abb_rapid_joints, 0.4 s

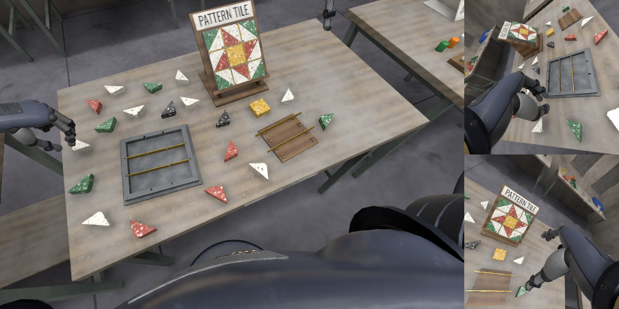R joints 106 65 -83 110 77 -81 45, 541 -300 365, 0 0 -100, 100 0 0, 96, tips 15 -12 123, 23 106 124, 6 106 125, -10 40 72, -21 38 69. L joints 72 79 -76 112 106 -56 -34, 460 300 189, 0 0 -100, -50 86 0, 12, tips 16 -34 124, 24 -60 126, 7 -60 125, -10 -40 66, -21 -39 60. Torso joints 778. Base. Camera 113 -16 611, 47 -12 -88, -24 -97 0
T_ROB_R: MoveAbsJ [105.9,65.2,-83.5,109.5,77.1,-81.0,44.9], vmax, fine, tool0;
T_ROB_R: g_MoveTo 96.0;
T_ROB_R: Set_thumb [15.1,-12.2,123.0];
T_ROB_R: Set_index [23.2,105.5,124.3];
T_ROB_R: Set_middle [6.1,106.4,125.3];
T_ROB_R: Set_ring [-9.8,39.8,72.0];
T_ROB_R: Set_little [-21.2,37.5,69.5];
T_ROB_L: MoveAbsJ [71.6,79.4,-75.6,111.7,105.6,-55.8,-34.4], vmax, fine, tool0;
T_ROB_L: g_MoveTo 11.5;
T_ROB_L: Set_thumb [15.6,-33.8,124.2];
T_ROB_L: Set_index [24.1,-60.3,125.5];
T_ROB_L: Set_middle [6.6,-60.4,125.2];
T_ROB_L: Set_ring [-9.6,-39.9,66.0];
T_ROB_L: Set_little [-21.3,-39.4,59.6];
Set_torso [777.8];
Set_base [0.0,0.0,0.0];

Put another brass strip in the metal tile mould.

T_ROB_R: MoveAbsJ [105.0,66.0,-83.5,110.2,77.4,-80.1,44.0], vmax, fine, tool0;
T_ROB_R: g_MoveTo 83.9;
T_ROB_R: Set_thumb [15.2,-2.2,124.0];
T_ROB_R: Set_index [23.4,92.4,125.4];
T_ROB_R: Set_middle [6.1,95.8,125.3];
T_ROB_R: Set_ring [-9.8,39.8,66.0];
T_ROB_R: Set_little [-21.3,38.9,59.8];
T_ROB_L: Set_thumb [15.4,-33.3,124.2];
T_ROB_L: Set_middle [6.5,-60.9,126.0];
T_ROB_L: Set_little [-21.1,-39.4,59.6];
Set_base [-0.3,0.0,0.0];
